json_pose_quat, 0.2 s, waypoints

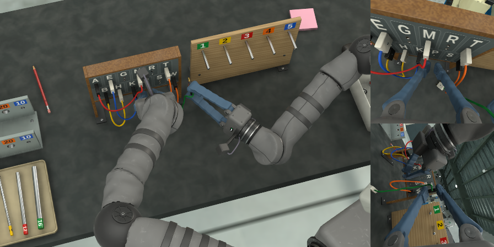R 598 97 202, 94 31 11, -10 -5 99, 21. L 691 176 120, 62 -22 -76, -32 -95 1, 10. Camera -50 572 1585, 38 -26 -89, -56 -83 0
{"right": {"position": [0.598, 0.097, 0.202], "rotation": [0.430, 0.396, 0.538, 0.608], "gripper": 0.021}, "left": {"position": [0.691, 0.176, 0.120], "rotation": [0.062, 0.925, -0.150, 0.344], "gripper": 0.010}}

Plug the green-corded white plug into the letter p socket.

{"right": {"position": [0.590, 0.094, 0.221], "rotation": [0.431, 0.396, 0.537, 0.608], "gripper": 0.000}, "left": {"position": [0.654, 0.192, 0.123], "rotation": [0.095, 0.941, -0.072, 0.316]}}
